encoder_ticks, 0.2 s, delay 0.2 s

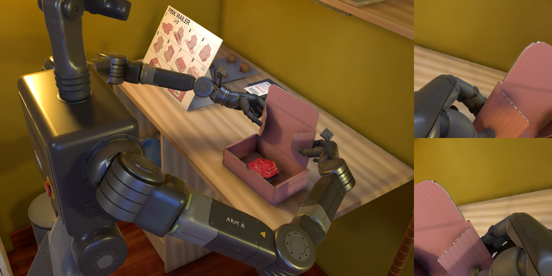R joints 55 32 -57 68 110 -34 17, 615 -63 1039, -9 89 -44, 99 11 1, 17, tips 13 31 125, 21 62 126, 4 62 126, -12 63 121, -28 64 109. L joints 60 47 -74 86 97 -13 45, 594 119 1037, 11 -89 -44, -99 -12 -1, 17, tips 13 -31 124, 24 -62 125, 7 -62 125, -10 -40 66, -21 -39 60. Torso joints 393. Base. Camera -185 -773 1797, 44 69 -58, 86 -51 4
2679,2410,1398,2827,3301,1659,2237,17,13,31,125,21,62,126,4,62,126,-12,63,121,-28,64,109,2730,2587,1203,3023,3150,1898,2563,17,13,-31,124,24,-62,125,7,-62,125,-10,-40,66,-21,-39,60,393,0,0,2048

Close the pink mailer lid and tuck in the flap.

2691,2390,1369,2838,3272,1692,2279,16,17,31,124,21,62,126,4,62,125,-12,63,121,-28,64,109,2772,2559,1139,3021,3022,1931,2719,16,16,-31,124,24,-62,125,7,-63,126,-10,-40,66,-21,-39,60,393,0,0,2048
